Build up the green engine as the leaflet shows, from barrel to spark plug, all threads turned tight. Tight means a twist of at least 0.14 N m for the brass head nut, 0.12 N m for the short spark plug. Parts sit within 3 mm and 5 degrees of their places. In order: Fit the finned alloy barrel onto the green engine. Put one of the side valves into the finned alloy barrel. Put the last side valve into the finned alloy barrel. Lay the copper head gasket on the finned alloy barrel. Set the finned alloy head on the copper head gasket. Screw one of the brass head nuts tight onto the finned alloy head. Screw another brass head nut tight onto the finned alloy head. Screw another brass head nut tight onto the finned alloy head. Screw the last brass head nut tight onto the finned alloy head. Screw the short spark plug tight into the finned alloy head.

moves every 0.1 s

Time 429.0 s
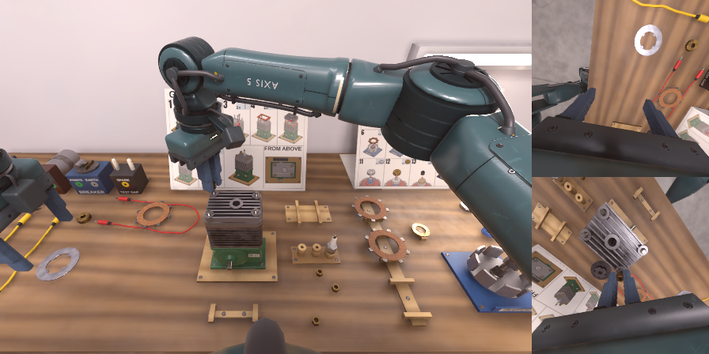C540 R475580335500600499445499416012e545529308 L409586310500600500504500600084e364538251 E500540

R500507500
R500506499
R500507499
hold
hold
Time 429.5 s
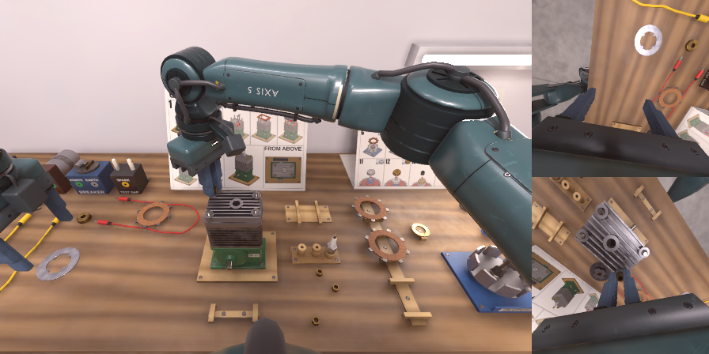C540 R475582335500600500445500416012e545531309 L409586311500600500504500600084e364538251 E500540

R500502501500524500500
R500501501500549500500e499493499
R500501501500560500500
R500501500500561500500
R500501500500561500500
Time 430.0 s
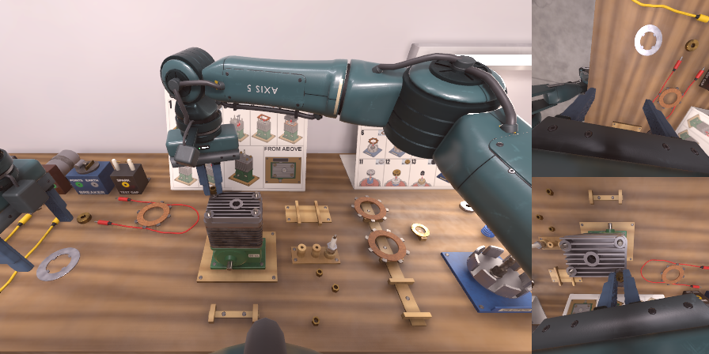C540 R475582335500600500400500491012e545528308 L409586310500600500504500600084e364538251 E500540

R500501500499560500500
R500501501499560500500
R500501501500561500500
R500501501500561500500
R500501501500561500500e498492498
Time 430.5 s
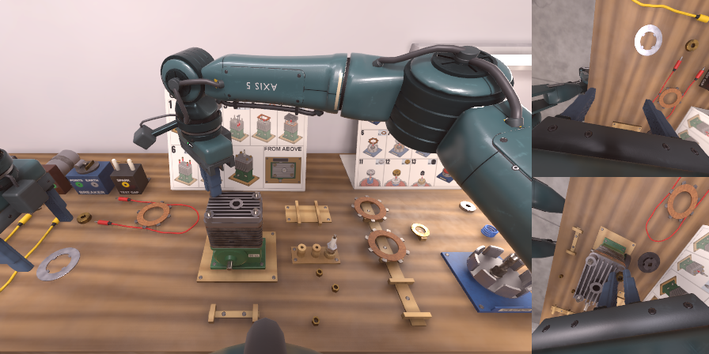C540 R475582335500600499448501585012e544526308 L409586310500600500504500600084e364538251 E500540

R499501501500560500500
R499501501500560500500
R499501501500560500500
R499501501500560500500
R499501501500560500500e499489496
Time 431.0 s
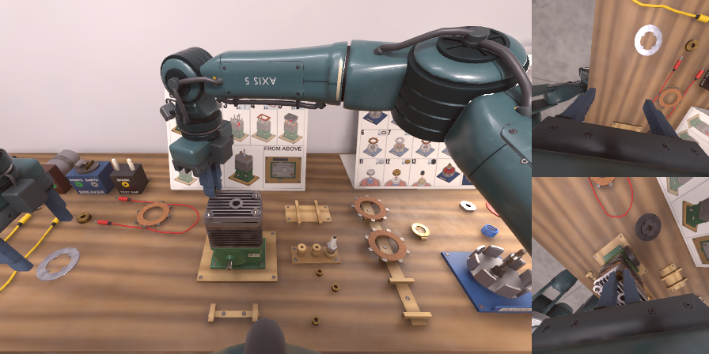C540 R475582335500600499553501585012e544522307 L409586311500600500504500600084e364538251 E500540

R499501501500561500500
R499500501500561500500
R499500502500560500500
R499500502500560500500
R499500502500561500500
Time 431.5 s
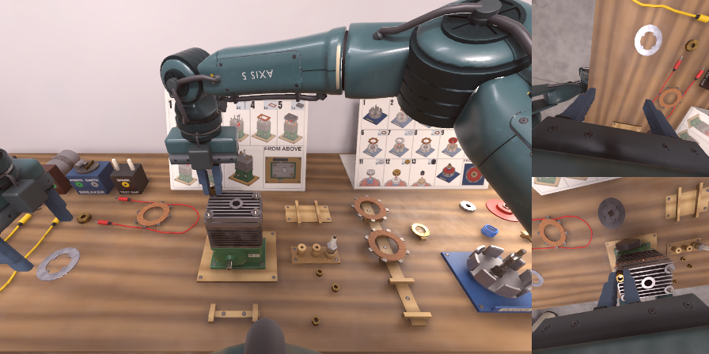C540 R475582335500600499600500491012e542517305 L409586311500600500504500600084e364538251 E500540

R500500502501561500500
R500500502501560500500
R500500502500560500500
R500500502500561500500e493486492
R500500502501561500500
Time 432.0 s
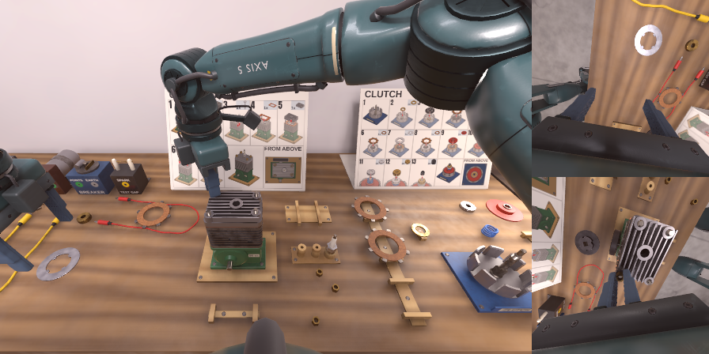C540 R475582335500600499536499407012e540511302 L409586311500600500504500600084e364538251 E500540

R500500502501556500500
R500500502500536500500
R500500502500514500500
hold
hold
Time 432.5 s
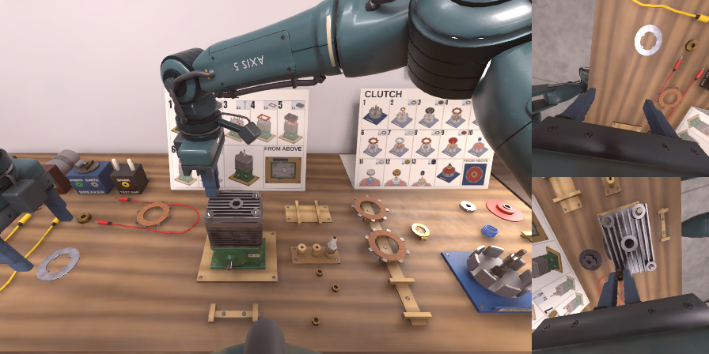C540 R475582335500600499493499400012e538508300 L409586311500600500504500600084e364538251 E500540

R500500501501483500510
R500501501501465500507
R500501500500450500500
R500500500500443500500
R500500500500440500500
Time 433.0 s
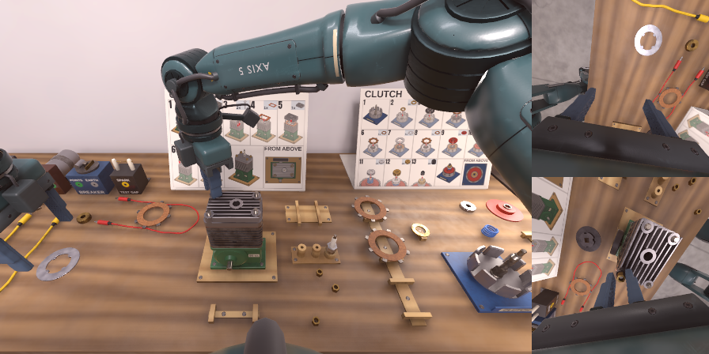C540 R475582335500600500564500423019e540512302 L409586310500600500504500600084e364538251 E500540

R500500500500439500500
R500500500501439500500
R500500500501439500500
R500500500500439499500
R500500500500439499500
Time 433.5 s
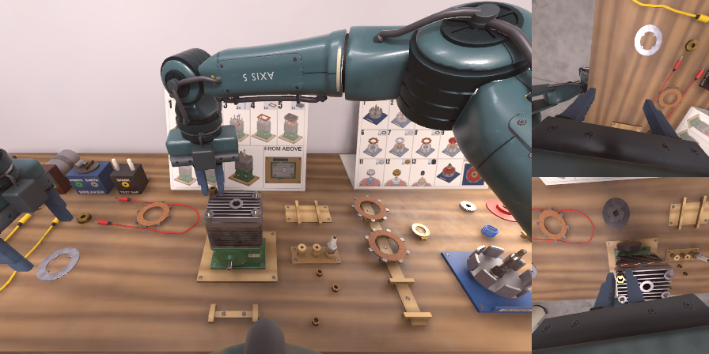C540 R475582335500600500599500514019e543518305 L409586310500600500504500600084e364538251 E500540

R500500500500439500500
R500500500500439500500
R500500500500439500500
R500500500500439500500
R500500500500439500500
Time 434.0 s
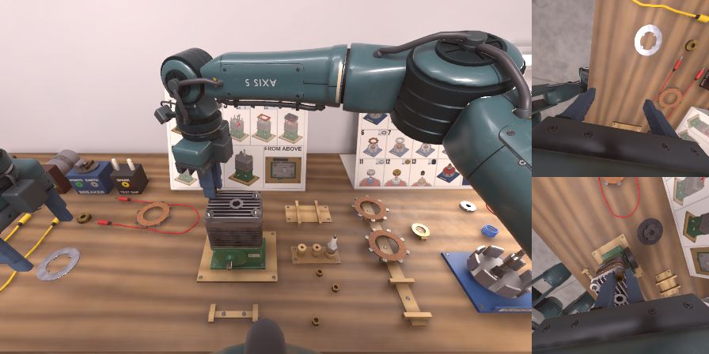C540 R475582335500600499520500598019e544523307 L409586310500600500504500600084e364538251 E500540

R500500500500439500500
R500500500500439500500
R500501500500439500500e501504501
R500501500500439500500
R500500500500438500500
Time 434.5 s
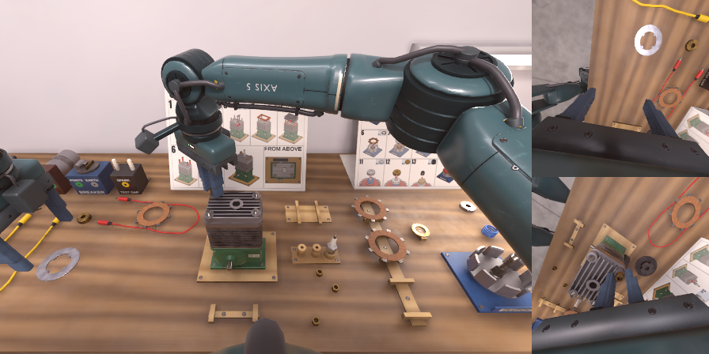C540 R475582335500600500420500561019e545526308 L409586310500600500504500600084e364538251 E500540

R500500499500439500500
R500500500500439500500
R500500500500439500500
R500500500500443500489
R500500500500464500500
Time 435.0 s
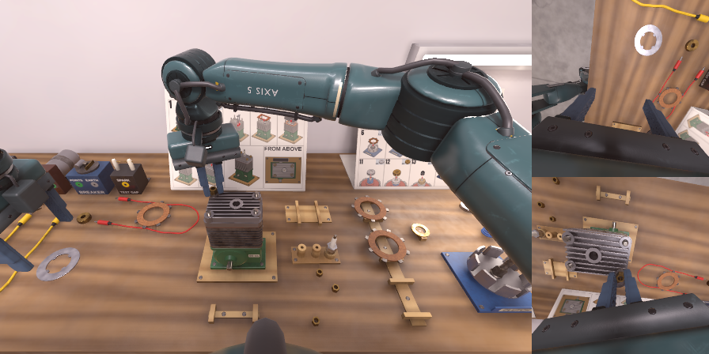C540 R475582335500600499406500467015e545529309 L409586310500600500504500600084e364538251 E500540

R500500500500491500500
R500500500500523500500
R500500500500547500500
R500500500500559500495
R500500500500561500500e499491498
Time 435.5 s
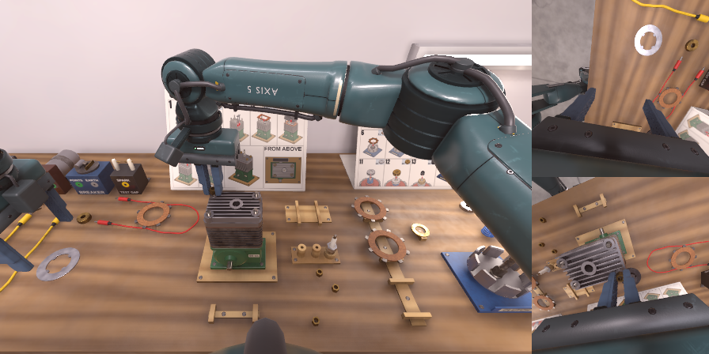C540 R475582335500600499401500512012e545529308 L409586310500600500504500600084e364538251 E500540

R500500500500561500500
R500500500500561500500
R500500500500562500500
R500500500500562500500
R499500500500561500500
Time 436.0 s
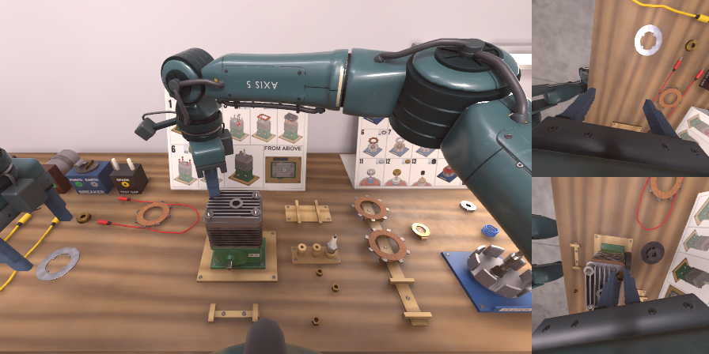C540 R475582335500600500478500598012e545524308 L409586310500600500504500600084e364538251 E500540

R499500500500561500500
R499500501500561500500
R499500501500561500500
R499500501500562500500e498489496
R499500501500561501500
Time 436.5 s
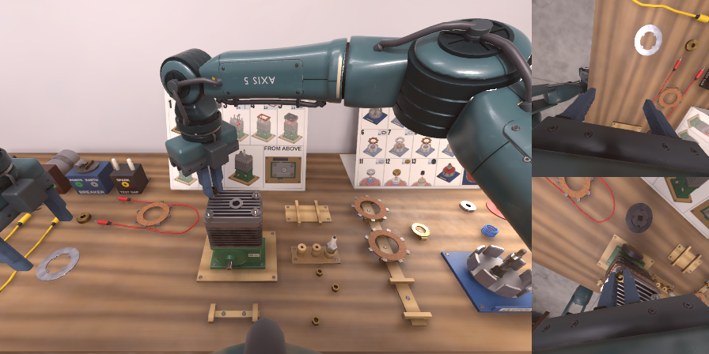C540 R475582335500600499571500570012e543521306 L409586311500600500504500600084e364538251 E500540

R500500501500561501500
R500500501500561500500
R500500501500561500500
R500500501500561500500
R500500501500562500500
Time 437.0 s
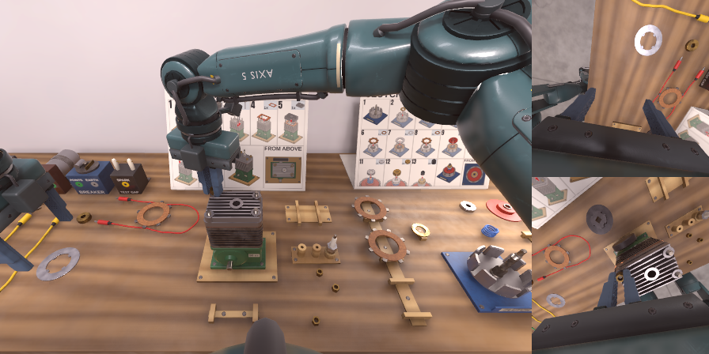C540 R475583335500600499590500456012e542516305 L409586310500600500504500600084e364538251 E500540

R500500501500562500500e495488494
R500500501500561500500
R500500501500557500500
R500500501500537500500
hold
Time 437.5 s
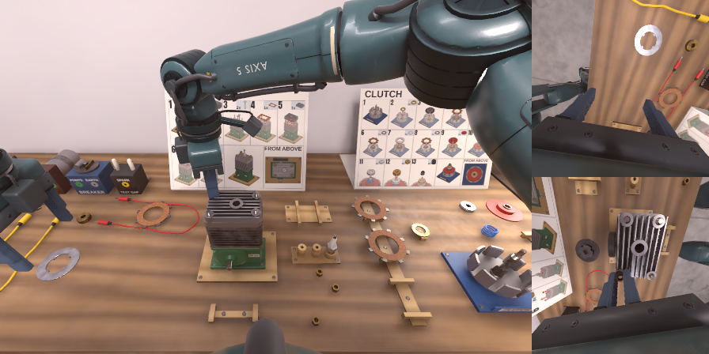C540 R475583335500600499523499403012e540511302 L409586310500600500504500600084e364538251 E500540

hold
hold
R501500501500483500510
R501500501501465500507
R500500500500451500500
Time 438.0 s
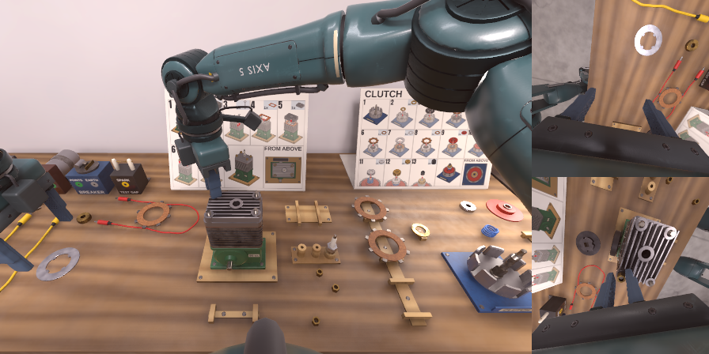C540 R475583335500600500545500411019e541512303 L409586310500600500504500600084e364538251 E500540

R500500499500443500500
R500500500500440500500
R500500500500439500500
R499500500500439500500
R500501500501439500500
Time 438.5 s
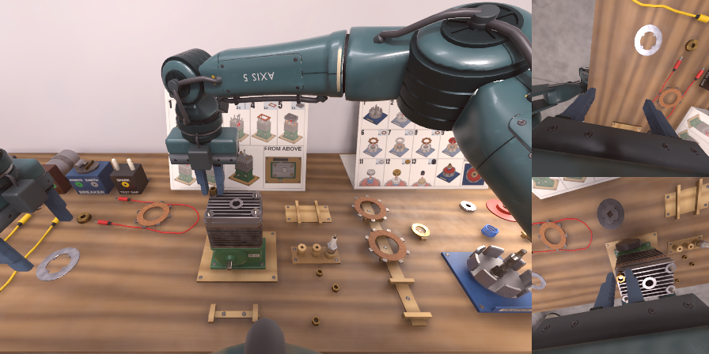C540 R475583335500600499600500509019e543518305 L409586310500600500504500600084e364538251 E500540

R500501500501439500500
R500500500500439500500e501506502
R500500500500439499500
R500500500500439499500
R500500500500439500500
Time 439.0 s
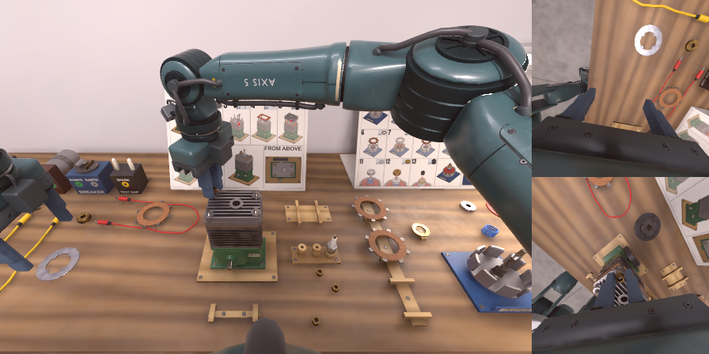C540 R475582335500600500535500594019e544522307 L409586310500600500504500600084e364538251 E500540

R500500500500439500500
R500500500500439500500
R500500500500439500500
R500500500500439500500
R500500500500439500500
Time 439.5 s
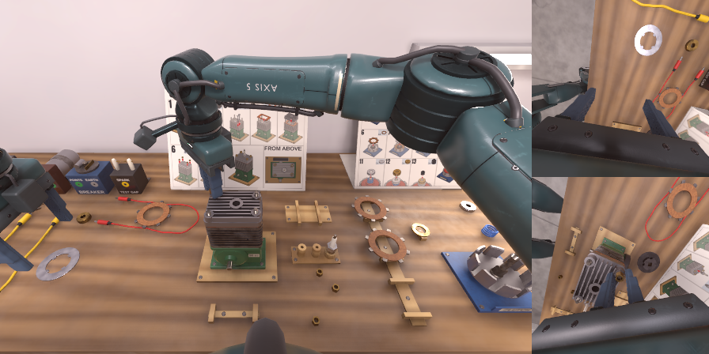C540 R475582335500600500431500572019e545526308 L409586310500600500504500600084e364538251 E500540

R500500499500439500500
R500500500500439500500
R500500500500439500500
R500500500500439500500
R500500500500439500500
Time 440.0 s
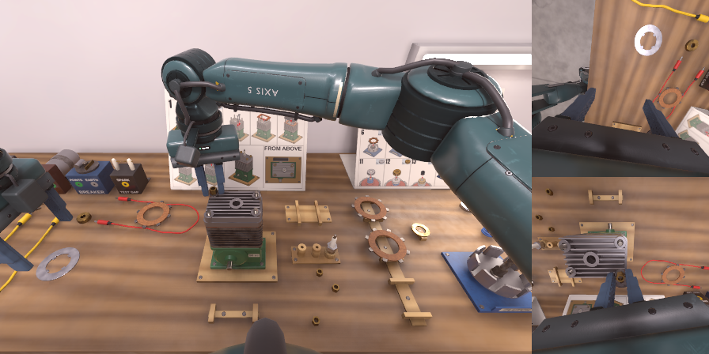C540 R475582335500600499405500469019e545529309 L409586310500600500504500600084e364538251 E500540

R500500500500443500489
R500500500500464500500
R500500500500491500500
R500500500500523500500e500494499
R500500500500547500500
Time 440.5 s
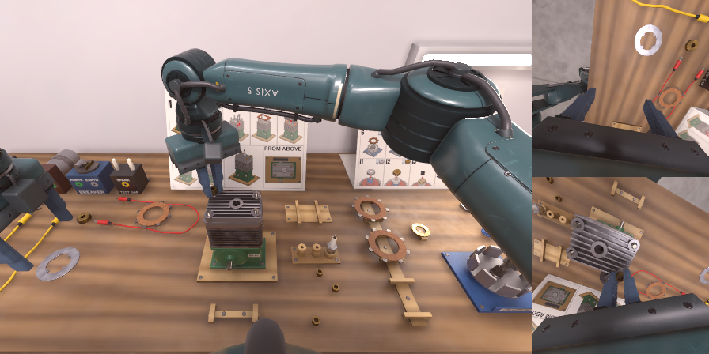C540 R475582335500600499418499443012e545530309 L409586310500600500504500600084e364538251 E500540

R500500500500559500495
R500500500500561500500
R500500500500561500500
R500500500500561500500
R500500500500561500500
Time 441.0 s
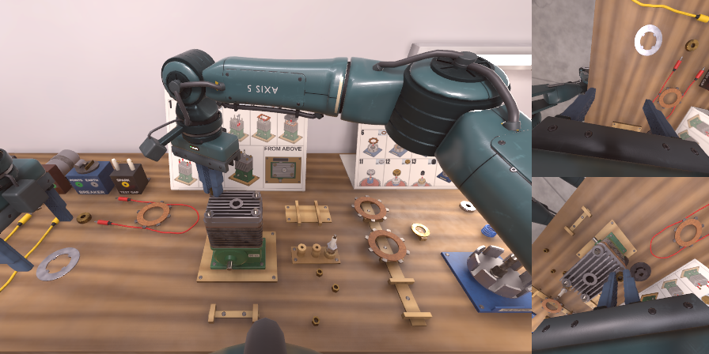C540 R475583335500600500418500557012e545527308 L409586310500600500504500600084e364538251 E500540

R500500500500561500500
R500500500500561500500
R499500500500562500500e498490497
R499500500500562500500
R499500501500561501500
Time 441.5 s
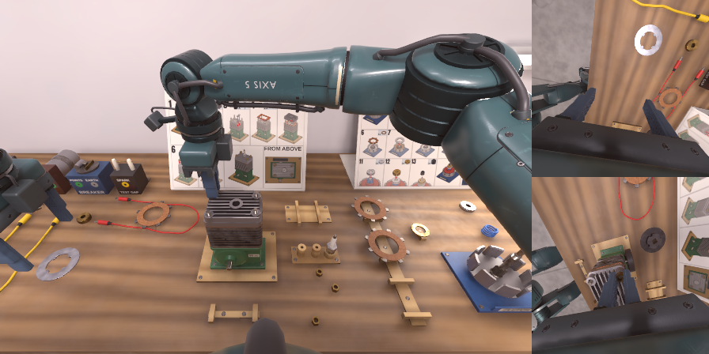C540 R475583335500600500505500600012e544523307 L409586310500600500504500600084e364538251 E500540

R499500501500561501500
R499500501500562501500
R499500501500561500500
R500500501500561500500
R500500501500561500500
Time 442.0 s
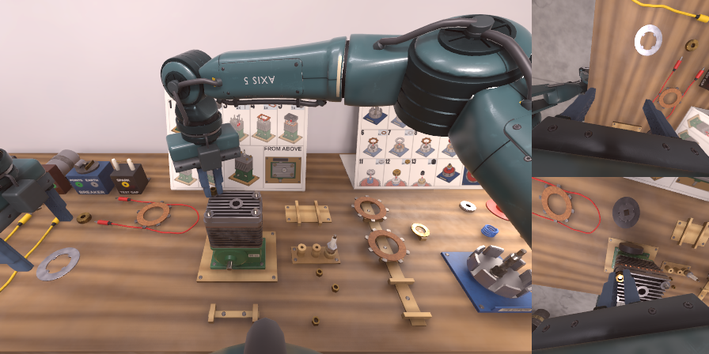C540 R475583335500600499592500539012e543520306 L409586310500600500504500600084e364538251 E500540

R500500501500562500500e497488495
R500500501500561500500
R500500501500561500500
R500500501500561500500
R500500501500557500500
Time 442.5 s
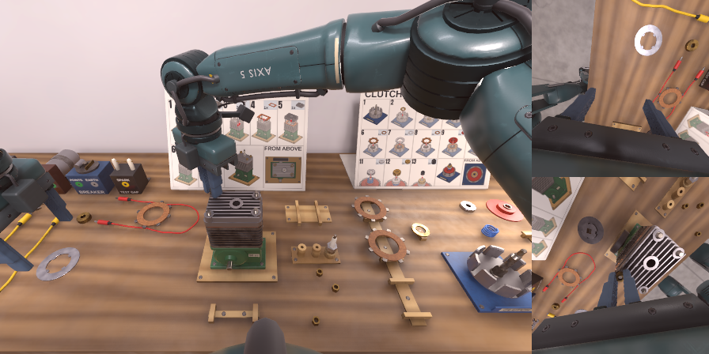C540 R475583335500600499575500434012e541514304 L409586310500600500504500600084e364538251 E500540

R500500501500536500500
R500500501500514500500
hold
hold
R501500501500491500510
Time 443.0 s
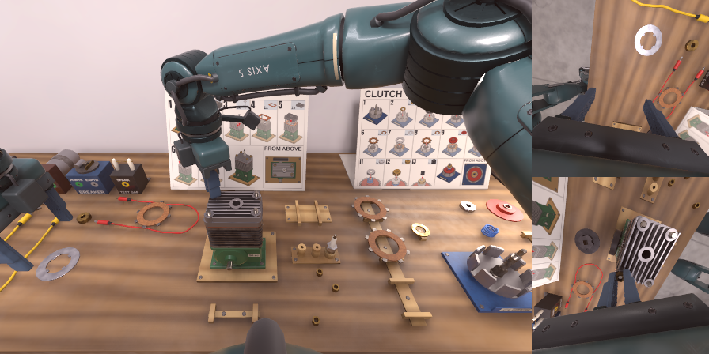C540 R475583335500600499551499414012e541513303 L409586310500600500504500600084e364538251 E500540

R501500501500480500507
R501500501501463500500
R500500501501448500500
R500500500500440500500
R500500500500439500500
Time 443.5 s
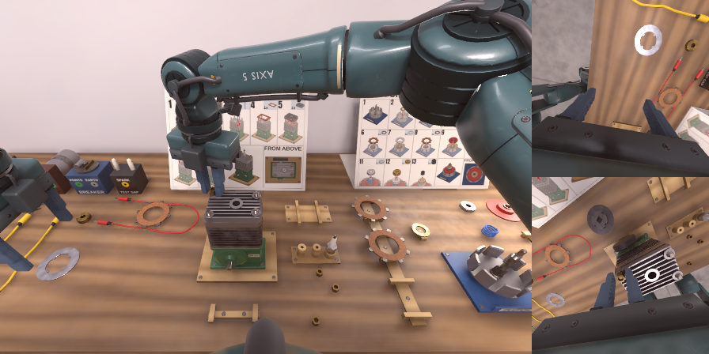C540 R475583335500600500595500468019e543516305 L409586310500600500504500600084e364538251 E500540

R500501500500439499500
R500501500500439500500
R500500500500438500500
R500500500500439500500
R500500500500439500500e501506502
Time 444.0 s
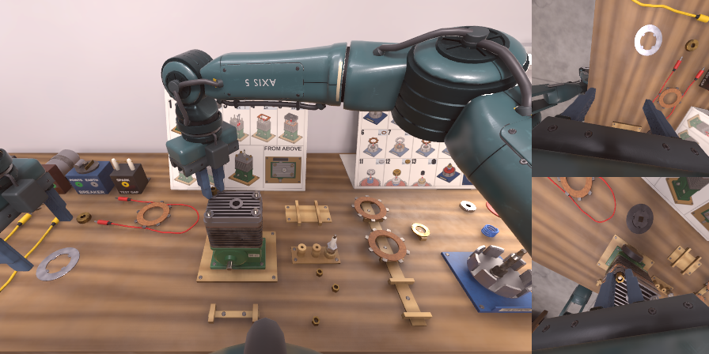C540 R475583335500600499561501579019e544522307 L409586310500600500504500600084e364538251 E500540

R500500500500439500500
R500500500501439500500
R500500500501439500500
R500500500500439500500
R500500499500439500500
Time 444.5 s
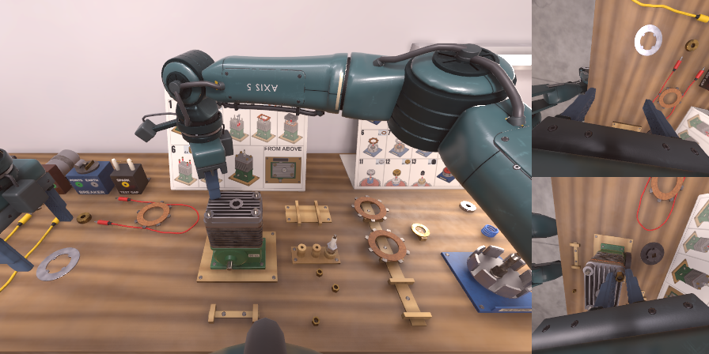C540 R475583335500600500466500594019e545526308 L409586310500600500504500600084e364538251 E500540

R500500500500439500500
R500500500500439500500
R500500500500439499500
R500500500500443500489
R499501500500464500500
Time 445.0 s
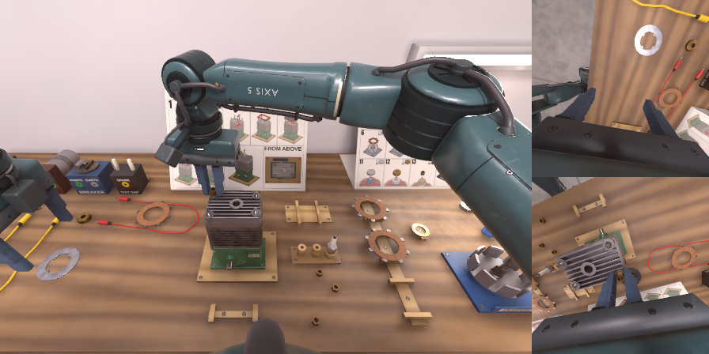C540 R475583335500600499400500505015e545529309 L409586310500600500504500600084e364538251 E500540

R500500500500491500500
R500500500500521500500
R500500500500544500500e501492498
R500500500500555500500
R500501500500558500500
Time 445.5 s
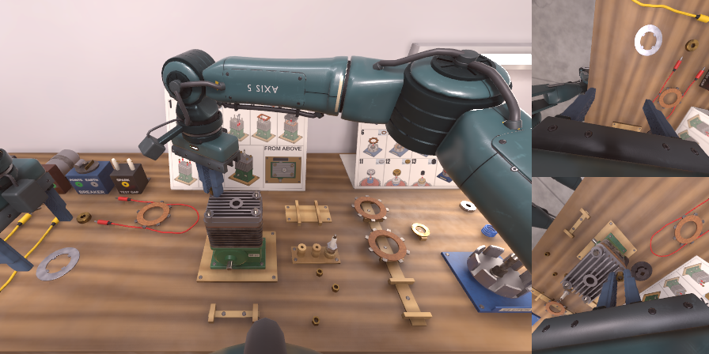C540 R475583335500600500414500552014e545527308 L409586310500600500504500600084e364538251 E500540

R500500500500558500500
R500500500500557500500
R499500500500557500500
R499501500500558500500
R499500500500558500500
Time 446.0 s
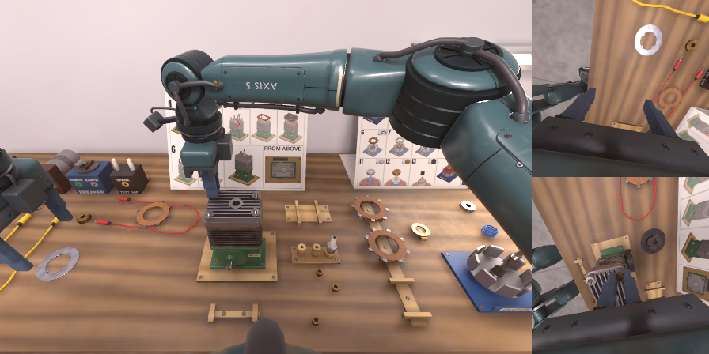C540 R475583335500600500514500599014e544524307 L409586311500600500504500600084e364538251 E500540

R499500501500558500500
R499500501500558501500e498490497
R499500501500557501500
R500500501500557500500
R500500501500558500500
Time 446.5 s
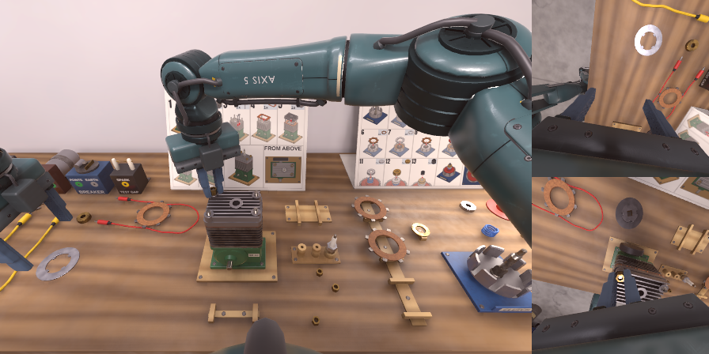C540 R475583335500600499588500547014e543520306 L409586310500600500504500600084e364538251 E500540

R500500501500558500500
R500500501500554500500
R500500501500534500500
R500500501500513500500
hold
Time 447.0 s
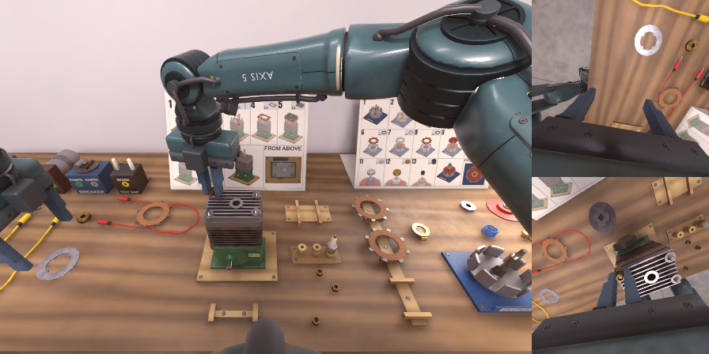C540 R475583335500600499597500476014e542517305 L409586311500600500504500600084e364538251 E500540

hold
R500500501501509500500
R500500501501516500500
R500500501500512500500
R500500501500505500500
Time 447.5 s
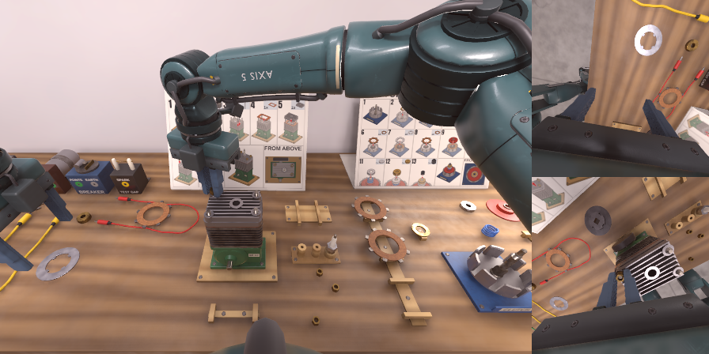C540 R475583335500600499592500461014e542516305 L409586310500600500504500600084e364538251 E500540

hold
hold
R500500501500501500510
R500500501500500500506
R500499500
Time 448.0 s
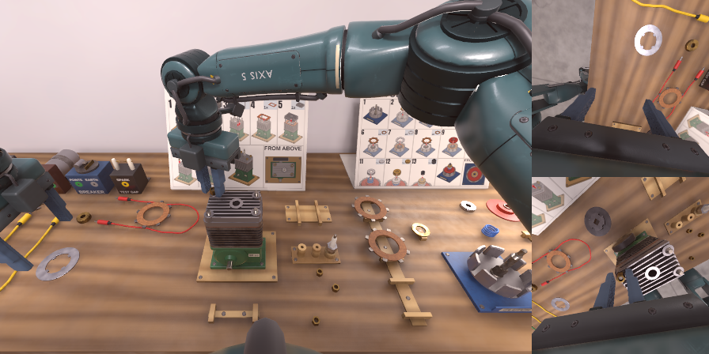C540 R475583335500600499592500461020e542516305 L409586310500600500504500600084e364538251 E500540

R501490499
R504480496501497500504
R517480486500485500500
R530486474500474500500
R539493468500468500500
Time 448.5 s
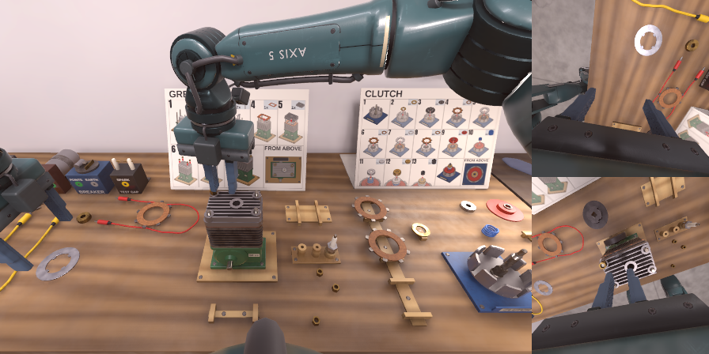C540 R482576329500600500598500480024e551511303 L409586310500600500504500600084e364538251 E500540

R541498465500465500500
R542505464499463500500e548497495
R541511465499462500500
R539520467499461499500
R535530469500461499500
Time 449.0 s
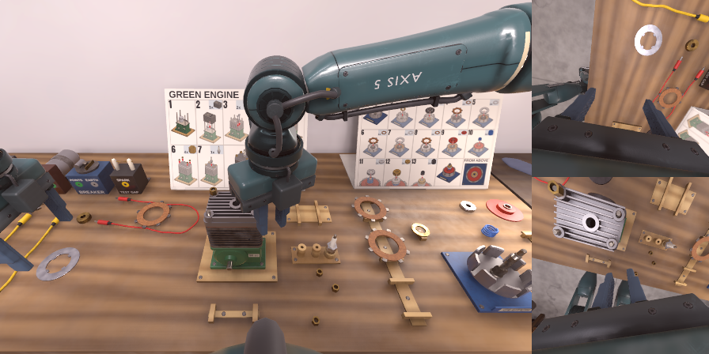C540 R503579310500600500589500546024e576511301 L409586310500600500504500600084e364538251 E500540

R530538474500462500500
R526543478499463500500
R523546480499465500500
R522547481500466499500e513523502
R521546482500467499500e511520501
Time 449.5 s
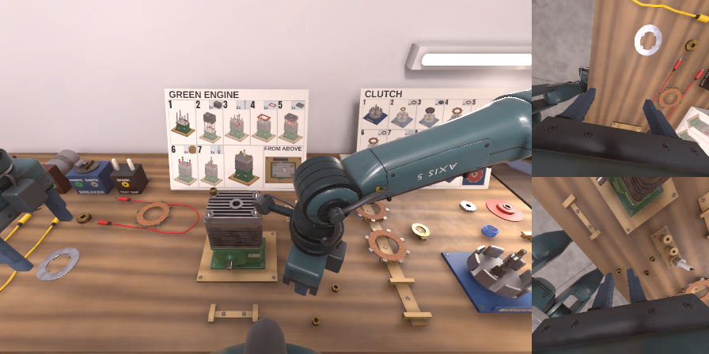C540 R516602298500600500541500591024e587524301 L409586310500600500504500600084e364538251 E500540

R519542484500470500500
R515532488500476500500
R510521492500484500500
R506514494500490500500
R504509496500494500500
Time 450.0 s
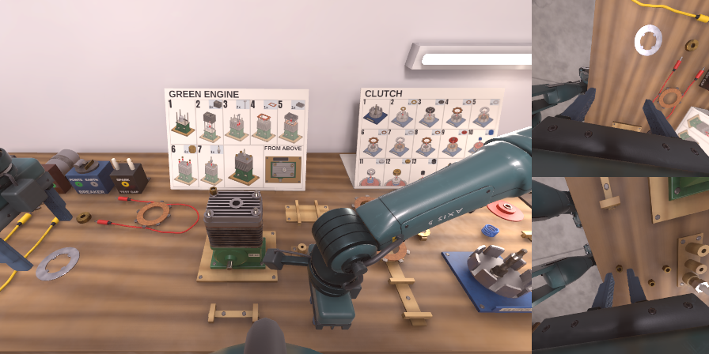C540 R523617292500600500503500600024e591532301 L409586310500600500504500600084e364538251 E500540

R503505498500496500500
R502503499
R501501500500499500500
R500500500
hold
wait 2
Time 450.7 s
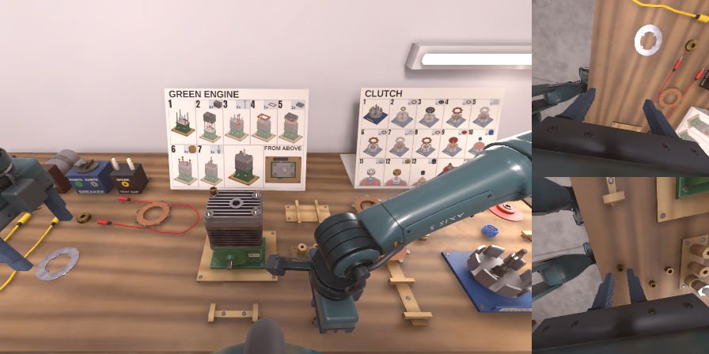C540 R524619291500600500499500600024e591533300 L409586310500600500504500600084e364538251 E500540

R500508500
R500516500
R499518500
R500515499
R500510499
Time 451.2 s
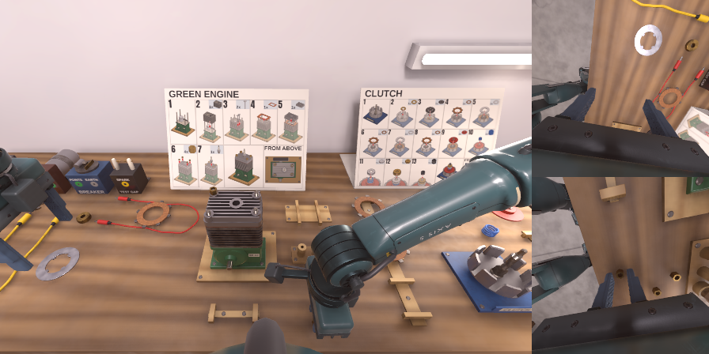C540 R523626291500600499499501600024e590538302 L409586310500600500504500600084e364538251 E500540

R500507500
R500505500
R500503500
hold
hold
R500500500500500500484
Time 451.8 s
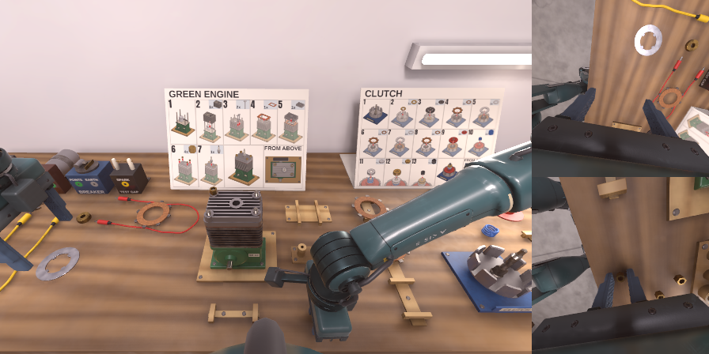C540 R523628291500600500499500600024e590539302 L409586310500600500504500600084e364538251 E500540

hold
hold
hold
hold
hold
R498489502500495500500
